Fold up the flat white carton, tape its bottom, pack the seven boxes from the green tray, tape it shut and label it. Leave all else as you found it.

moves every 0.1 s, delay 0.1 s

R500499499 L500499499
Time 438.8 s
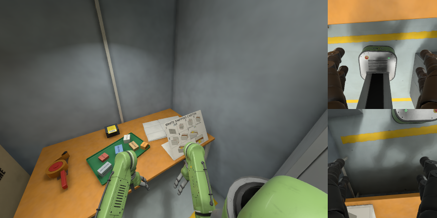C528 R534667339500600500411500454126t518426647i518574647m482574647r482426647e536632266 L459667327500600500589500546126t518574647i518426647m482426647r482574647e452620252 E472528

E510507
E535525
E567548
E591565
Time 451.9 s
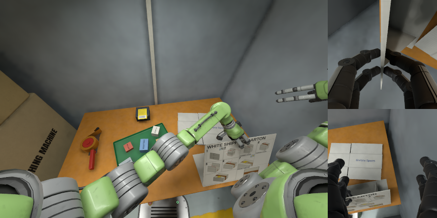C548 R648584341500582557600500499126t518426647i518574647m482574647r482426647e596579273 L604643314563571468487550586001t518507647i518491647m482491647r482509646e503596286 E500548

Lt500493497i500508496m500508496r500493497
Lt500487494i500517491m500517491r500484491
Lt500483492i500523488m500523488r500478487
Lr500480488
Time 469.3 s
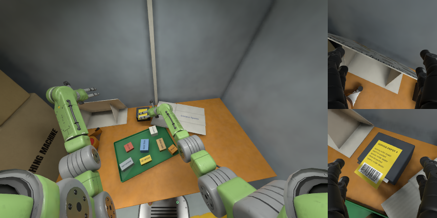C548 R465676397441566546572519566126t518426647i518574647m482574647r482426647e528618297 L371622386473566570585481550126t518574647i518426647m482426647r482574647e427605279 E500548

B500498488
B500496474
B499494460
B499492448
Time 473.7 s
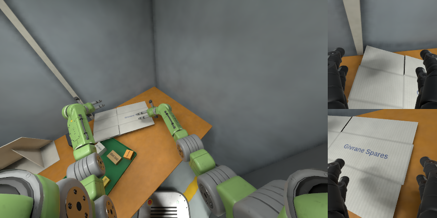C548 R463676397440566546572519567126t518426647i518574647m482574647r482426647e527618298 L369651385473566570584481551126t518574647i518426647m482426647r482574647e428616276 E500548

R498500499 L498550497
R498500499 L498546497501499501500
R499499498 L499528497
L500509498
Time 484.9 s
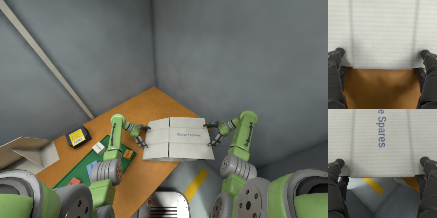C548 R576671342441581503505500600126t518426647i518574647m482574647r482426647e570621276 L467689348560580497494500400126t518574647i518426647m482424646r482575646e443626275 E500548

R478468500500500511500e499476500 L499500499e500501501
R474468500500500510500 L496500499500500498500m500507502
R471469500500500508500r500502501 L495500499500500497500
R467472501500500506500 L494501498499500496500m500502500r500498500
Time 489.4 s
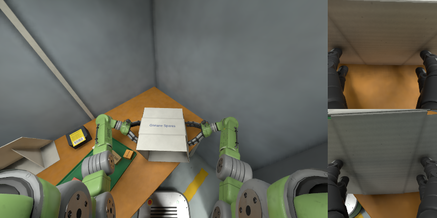C548 R541667344412547503505504600126t517424646i518575646m482574647r482426647e564617276 L461670348588547495495497400126t517574647i518423645m482426646r482574647e433621282 E500548

R493471506483503515500e507494518 L502471501481498486500i500508503e491489518
R493473506481503515500t502507503e506495516 L502474501480497486500t502498500i500508503e492492516
R493475506480504514500t502508503e505497514 L502475501479496487500i500509503e493492514
R493477507479504510500t502508503i500498501e503497512 L501477502478496490500e495492512
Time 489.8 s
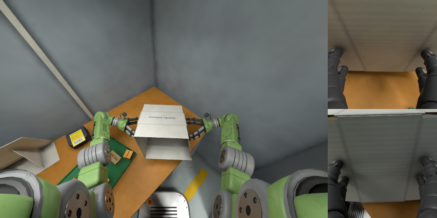C548 R540656346405530497504525597126t517424646i518575647m482574647r482426647e568614283 L461659349595531489497476403126t518575646i518424646m482426646r482574647e429615288 E500548

R493480508477503507500i500497501e501498512 L501480503476497494500t501497501i500510504e496491512
R493484510476503505500e501499512 L500483504476498496500e496493512
R493488511476503504500t502508502 L500486505476497496500t500496502i500510504e497498509
R494492510478506506500e500496507 L500490506478494494500i500511504e499508501
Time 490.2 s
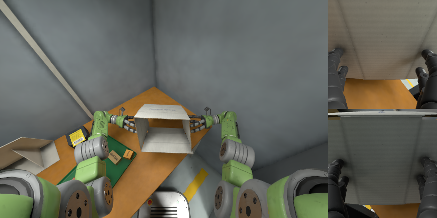C548 R539646350401514493502557582126t518425647i518575647m482574647r482426646e570611289 L461649351598514487498443418126t519575646i518424646m482426646r482574647e427611293 E500548

R494495509480510508500e499501501 L501494505480491492500e501519491
R495499506482513510500i500497501 L501498503482488490500i500512504e504525483
R495502504483515511500 L500499502484485489500t499496502
R496503506484517510500 L499501503484484489500
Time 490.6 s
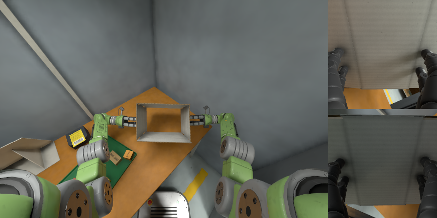C548 R537645354400500501501578562126t519427647i518574647m482574647r482426646e570611289 L460647354600501497499421438126t519575646i518425646m482426646r482574647e427618289 E500548

R496504507484517509500i500499500 L499502504485483490500
R495507509483516508500t499496499i500501499r500502501 L499504506483483492500t500501499i500505501
R495508510481515506500t499494499r500503502 L498505508482485493500t500502499i500503501m500501501
R495508513479513504500r500504502 L498506511480487495500t500503499i500501500
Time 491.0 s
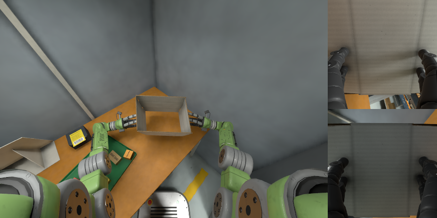C548 R537646359404489525501591542124t520432648i518572647m482574647r482423645e568616282 L459647357597490521500409458123t519571648i518433649m482425646r482575646e430624280 E500548

R494510515478510503500t499497499i500501500r500505502 L498507512478489497500i500497499
R494511516477509502500i500501500r500505502 L498508513477489499500i500493498
R494511515478508500500m500499500r500505502 L498508513479490499500i500493498m500503502
R495507509486506499500 L500505509487494499500i500495498m500504501
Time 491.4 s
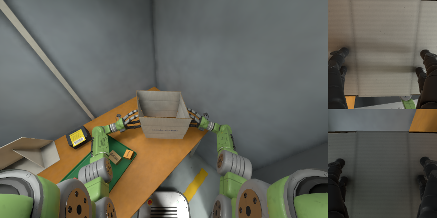C548 R537650365409494541499599512126t518426647i518574646m482575646r482425646e565617278 L457651363592495539500401488126t519574647i518431648m482424646r482574647e432625274 E500548

Rr500505502 L501502503495497500500
Rm500498501 Lm500506502
R497500499r500506502 Lm500506502
Rm500497501 L502498500i500499500
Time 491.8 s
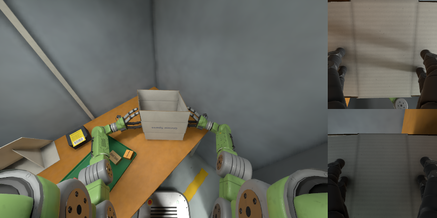C548 R536652368411499546499600500126t518426647i518574646m482575646r482425646e564616277 L457652365590500544500400500126t519574647i518427647m482424646r482575646e433625273 E500548

R497495499e498497499 L502494500m500506503e500494501
R497486499r500507502e498488499 L502486499m500507503r500499501e500486501
R497479499e499481500 L502479499e500480501
R497478498r500507503e499479500 L502477499500500500500m500508503e500479501
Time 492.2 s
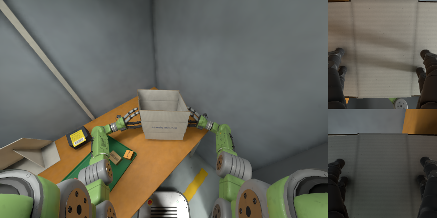C548 R536652368411499546499600500126t518426647i518574646m482575646r482425646e564616277 L457652365590500544500400500126t519574647i518426647m482424646r482574646e433624273 E500548

R497483498m500496502e499482501 L502482499e500482501
R497491499r500508503 L502490499m500508503
Lm500508503
Rr500509503
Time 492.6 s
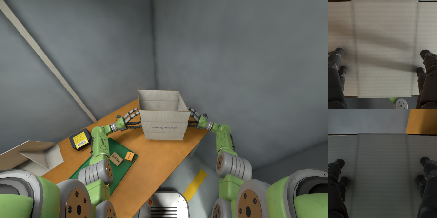C548 R536652368411499546499600500126t518426647i518574646m482574646r482424646e564616277 L457652365590500544501400500126t519574647i518426647m482425646r482575647e433624273 E500548

Lm500509503r500498501
hold
hold
Rr500509504 Lm500509503 B500500501
Rm500496502r500510504 Lm500510503 B501499503
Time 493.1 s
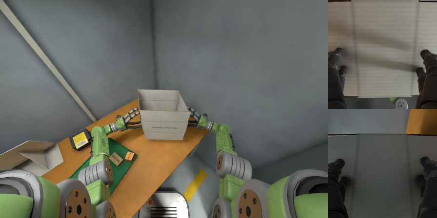C548 R536652368411499546499600500126t518426647i518574646m482575646r482425646e564616277 L457652365590501544501400500126t519574647i518426647m482425646r482575647e433624273 E500548

B502498506
L502499500 B504497509
Rm500496501 Lm500510504r500497501 B504496511
Rr500511504 Lr500497500 B505495513
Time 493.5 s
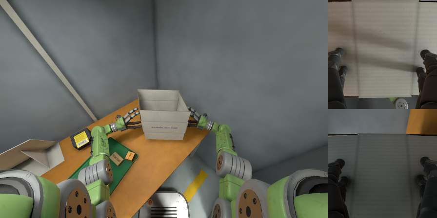C548 R536652368411499546499600500126t518426647i518574646m482574647r482425646e564616277 L457652365590501544501400500126t519574647i518426647m482425646r482575647e433624273 E500548

B505495515
Lm500511504r500497500 B506495517
Lr500497501 B506495517
Lm500512504 B506494517
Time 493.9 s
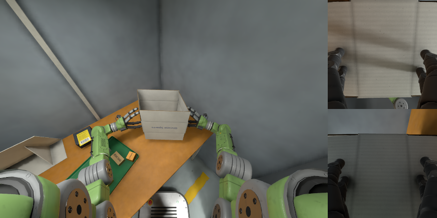C548 R536652368411499546499600500126t518426647i518574646m482574647r482426647e564616277 L456652365590501544501400500126t519574647i518426647m482424646r482574646e433624273 E500548

Rr500511503 B506494517
B506494517
Lm500513504 B506495516
Lr500497502 B505496514
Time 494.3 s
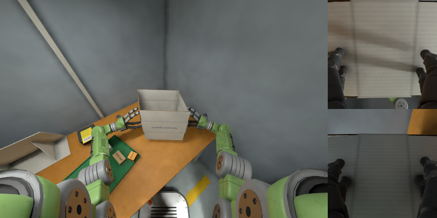C548 R536652368411499546499600500126t518426647i518574646m482573647r482426647e564616277 L457652365590501544501400500126t519574647i518426647m482425646r482574646e433624273 E500548

B504496512
Lr500496502 B503497510
Lm500513505 B503497508
B502498505
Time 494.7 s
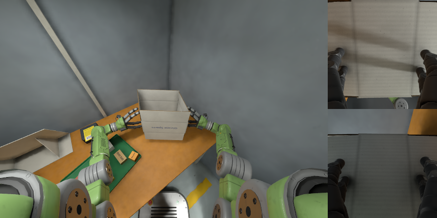C548 R536652368411499546499600500126t518426647i518574646m482573647r482426646e564616277 L457652365590501544501400500126t519574647i518426647m482425646r482575646e433624272 E500548

Rm500498501
B501500501
B501499503
Lm500514504 B502498507
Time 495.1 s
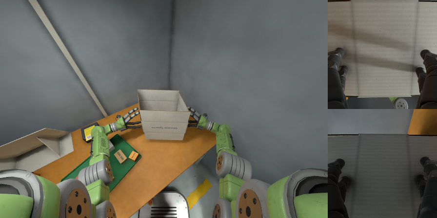C548 R536652368411499546499600500126t518426647i518574646m482574647r482426646e564616277 L456652365590501544501400500126t519574647i518426647m482425647r482574647e433624273 E500548

Rr500510504 B503497510
Rr500509504 B504496512
B505496513
B506495515
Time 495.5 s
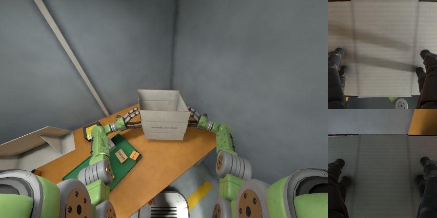C548 R537652368411499546499600500126t518426647i518574646m482573647r482426647e564616277 L457652365590501544501400500126t519574647i518426647m482426647r482574647e433624273 E500548

B506495516
Rm500499500 B506494517
Rr500509503 B506494517
B506494517
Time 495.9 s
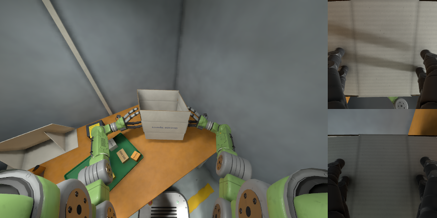C548 R536652368411499546499600500126t518426647i518574646m482573647r482426647e564616277 L456652365590501544501400500126t519574647i518426647m482426647r482574647e433624273 E500548

B506495517
Rr500509502 B506495516
Rm500500501 Lm500512504 B505495514
B504496512
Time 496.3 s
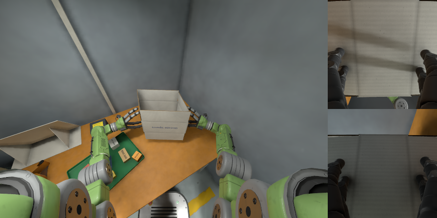C548 R536652368411499546499600501126t518426647i518574646m482573647r482426647e564616277 L456652365590501544501400500126t519574647i518426647m482426647r482574647e433624273 E500548

B504497511
Rm500499500 B503497509
B502498506
R496500499
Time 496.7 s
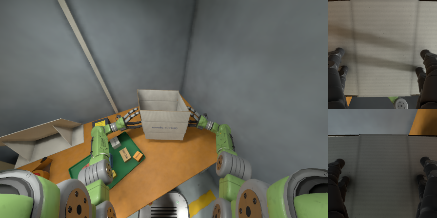C548 R536652368411499546499600500126t518426647i518574646m482574647r482427646e564616277 L456652365590501544501400500126t519574647i518426647m482426647r482574647e433624273 E500548

B501500501
Rm500499500 B501499504
Rr500508503 B503497508
B504496512
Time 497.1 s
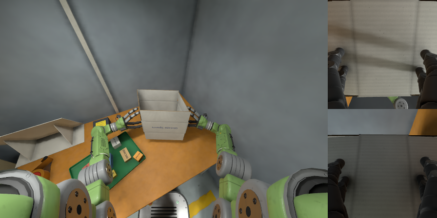C548 R536652368411499546499600500126t518426647i518574646m482574647r482426646e564616277 L456652365590501544501400500126t519574647i518426647m482426647r482574647e433624273 E500548

B505495514
B505495515
Lm500512503 B506494516
Rr500508504 Lr500498501 B506495516
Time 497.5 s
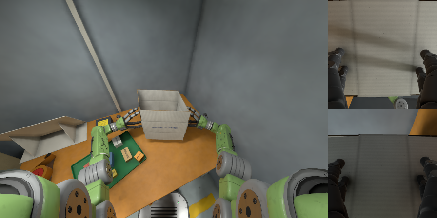C548 R536652368411499546499600500126t518426647i518574646m482574646r482426646e564616277 L456652365590501544501400500126t519574647i518426647m482426647r482574647e433624273 E500548

B505495515
B504496512
Lm500511504r500497501 B503497509
Rr500509503 B502499505
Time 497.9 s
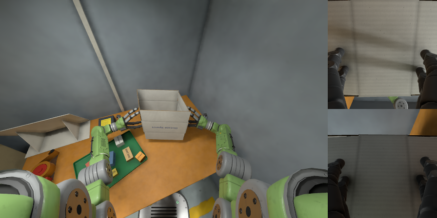C548 R536652368411499546499600500126t518426647i518574646m482573647r482426647e564616277 L456652365590501544501400500126t519574647i518426647m482427646r482574647e433624272 E500548

hold
Rr500509502
hold
Lm500511504
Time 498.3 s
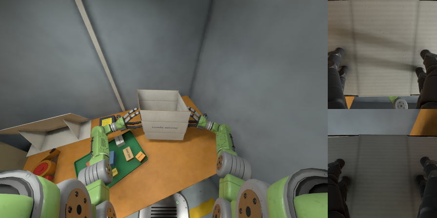C548 R536652368411499546499600500126t518426647i518574646m482574646r482426647e564616277 L456652365590501544501400500126t519574647i518426647m482426646r482574647e433624273 E500548

Rm500500501
Rr500508503
hold
hold
R496512498m500499500e499509501 L502511499r500499501e501499501
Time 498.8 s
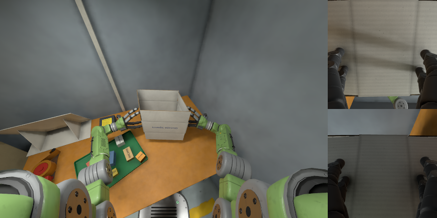C548 R536652368411499546499600500126t518426647i518574646m482574647r482427647e564616277 L456652365590501544501400500126t519574647i518426647m482426647r482573647e433624273 E500548

R496524498 L502523499
R497530499 L502529500
R497528500m500499500r500507503 L502527501
R497523500 L502522500r500499500
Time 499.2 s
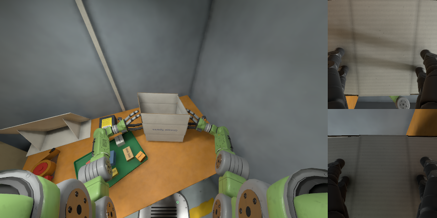C548 R536660368411499546499600501126t518426647i518574646m482574647r482426647e565619279 L456660365590501544501400500126t519574647i518426647m482426647r482574647e432625276 E500548

R498515499 L500514499
R507508498r500507502 L492506498
R516503498 L483501498
R514499499r500501500e507498504 L485499499m500501500e493506502
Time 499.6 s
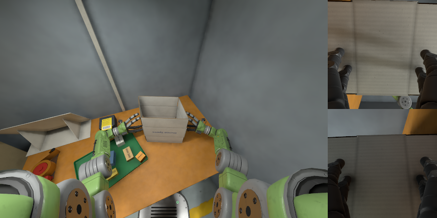C548 R538666368411499546499600500126t518426647i518574646m482573647r482432649e566621282 L454666365590500544500400500126t519574647i518426647m482434650r482573647e430626278 E500548

Rr500495498 Lm500492498r500501500
Rm500501500r500493498 Lm500491497
Lm500493497
Rr500497499 Lm500496498
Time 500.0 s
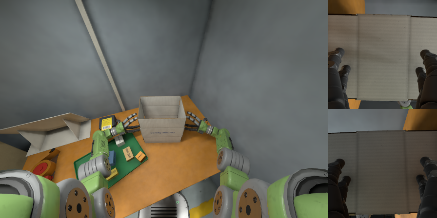C548 R541666368411500546500600500126t518426647i518574646m482574647r482428647e568621282 L452666365590500544500400500126t519574647i518426647m482429648r482574647e428628278 E500548

hold
hold
R499500499 L499500499
hold
hold
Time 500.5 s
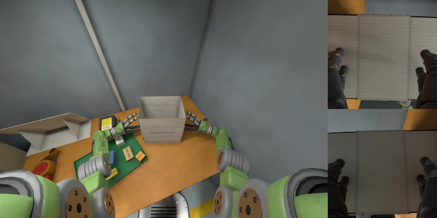C548 R541666368411500546500600500126t518426647i518574646m482575647r482426647e568621282 L451666365590500544500400500126t519574647i518426647m482426647r482574647e428628279 E500548

hold
R501489500499491496500 L498489501499508505500
R502480502498482491500 L496480503498516509500
R503474504497478488500 L494475506497520512500
R502476504497477488500 L495476506496521512500
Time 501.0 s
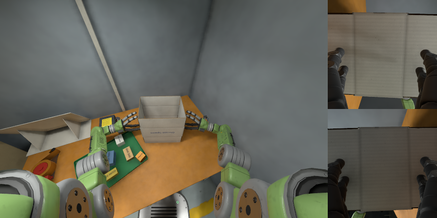C548 R541662368407506535506600499126t518426647i518574646m482575647r482426647e570618288 L451662366594506535506400501126t519574647i518426647m482426647r482574647e426624284 E500548

R501475503497477487500 L496475506497521512500
R498476502498479487500 L499476504497519512500
R491483500498487487500e501482519 L507482502498513513500e506500513
R484489498499494489500 L516489499499506512500
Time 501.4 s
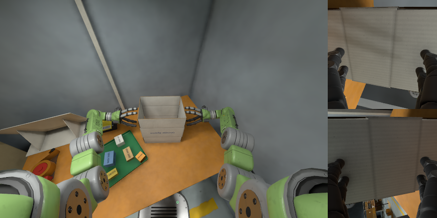C548 R541654368403522507522598499126t518426647i518574646m482575647r482426647e574606300 L449654367597521510521402501126t519574647i518426647m482426647r482574647e420609298 E500548

R487494496500498493500 L514495496500501507500
R494496497
L502499499
Lr500501499
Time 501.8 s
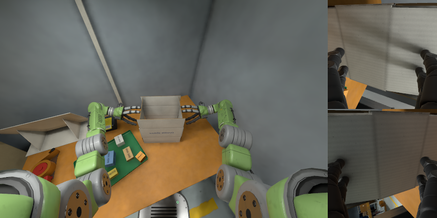C548 R537650368406534499534594500126t518427647i518574646m482575647r482426647e570604301 L453650367594534501534406500126t519574647i518426647m482426647r482573647e425614297 E500548

Re496526493
Rt500499500
hold
R498499498 L502499498500500501500t500500499r500502499
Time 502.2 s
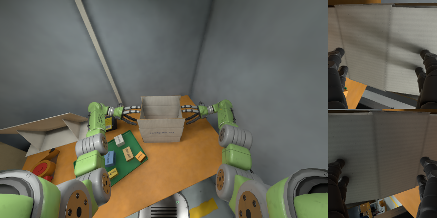C548 R537651368406534498534594500126t518427647i518574646m482575647r482426647e570604300 L453651367594534501534406501126t519574647i518426647m482426647r482573647e425613296 E500548

R490502498501500493500t500499499e490509494 L510502498500500507500
R479505499501499483500e480513487 L522505499500500517500
R476509499501499476500 L526509498499499524500
R481512498501500473500 L521512498499499527500
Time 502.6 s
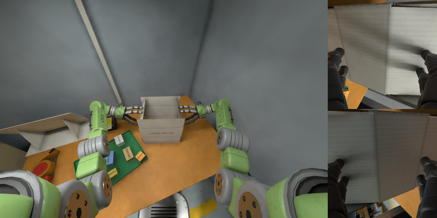C548 R533652368410543498543590501126t518426646i518574646m482575647r482425646e566607298 L457652367590543501543410501126t519574646i518426647m482426647r482574646e428615295 E500548

R489514498501500472500 L512514499499500528500t499500501
R495515499501500472500 L505515499500500528500
R500515500501500471500 L500515499500500529500
R504515500501500471500t500501501 L496515499499500529500t500498501r500499501
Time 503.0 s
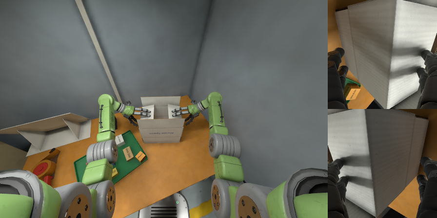C548 R529658369432573498573568501126t518425646i518574646m482575647r482425646e558608294 L461658368568573502573432501126t518575646i518426647m482426647r482576646e437617292 E500548

R508512500501500471500r500502501 L491512499499500529500t500497501r500498501e517503501
R512511499501500471500r500503501e489502500 L488511499499500529500e516505503
R517510499501500471500t501503501 L483510498499500529500r500497501
R521509499501500472500t501503502r500504502 L479509498499500528500t501496501
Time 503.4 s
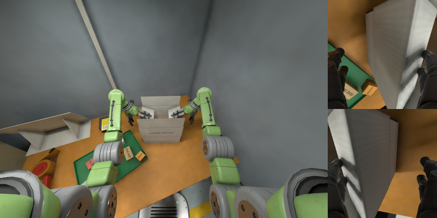C548 R534662369465594499594535502126t518424646i518574646m482575647r482424646e551608293 L457662368534594501594466502126t518575646i518426647m482426647r482576646e443617291 E500548

R517507499501500479500t500504502 L482507498499500521500r500497502
Rt500504502r500505502 Lt501496502r500496502
R496497498499500500500t500505502 L505495499499500499500
R484488498499500508500r500506502 L518486500500500491500t500496502
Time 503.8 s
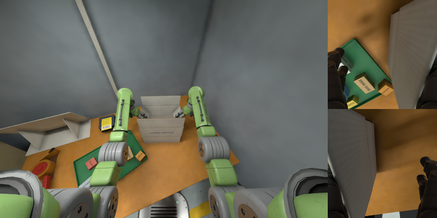C548 R540664369492600501600508502126t519424646i518574646m482575647r482424646e547608292 L450664368508600501600492502126t519575646i518426647m482426647r482575646e448618292 E500548

R481476499500500512500t500504501 L521475500500500488500r500497501
R485467498500500511500e502492501 L516467499500501489500e497476503
R495463497499500509500 L506462498500501491500r500499500
R504463498499500507500r500500501 L497462498500500493500t500499500r500501499
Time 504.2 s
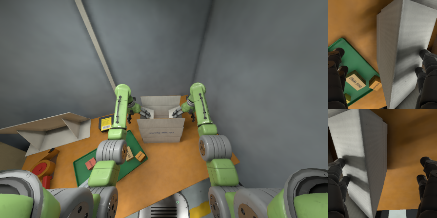C548 R533656369479598500598521502126t519428648i518574646m482574647r482428647e547605291 L457656367521598500598479502126t519572647i518426647m482426647r482572647e447612291 E500548

R506474499t500498499r500498499 L494473498500500496500t500502499
R503487500t500497499r500497499
Re501494502 Lr500501500
hold
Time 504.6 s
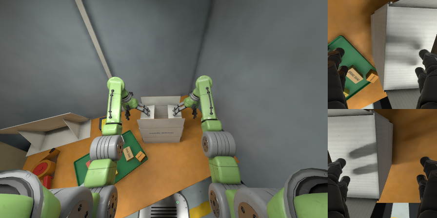C548 R534645369473596499596527502126t519427647i518574646m482575647r482427647e549600293 L456645367527596501596473502126t519573647i518426647m482426647r482573647e445605293 E500548

Lt500501500
hold
hold
R500499499501499500500 L500495500506501500500t500496500i500504500m500504500r500496500
